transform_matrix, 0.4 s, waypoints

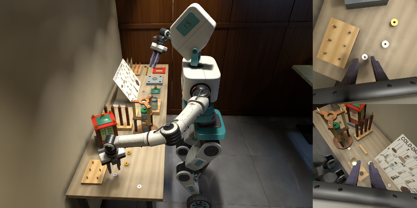R 360 -279 367, 36 35 -87, 71 -71 0, 28. L 532 442 63, 10 -18 -98, -87 -50 0, 40. Base. Camera 215 1249 1060, 7 -83 -56, -100 -6 -3
right matrix: 0.612 0.705 0.357 0.360 0.612 -0.709 0.351 -0.279 0.501 0.004 -0.866 0.367; gripper: 0.028
left matrix: 0.490 -0.865 0.103 0.532 -0.847 -0.501 -0.179 0.442 0.207 0.001 -0.978 0.063; gripper: 0.040
base: 0.000 0.000 0.000

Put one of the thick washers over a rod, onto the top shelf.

right matrix: 0.613 0.705 0.357 0.360 0.612 -0.709 0.351 -0.279 0.501 0.003 -0.866 0.367
left matrix: 0.491 -0.865 0.105 0.537 -0.846 -0.502 -0.177 0.433 0.205 -0.002 -0.979 0.016
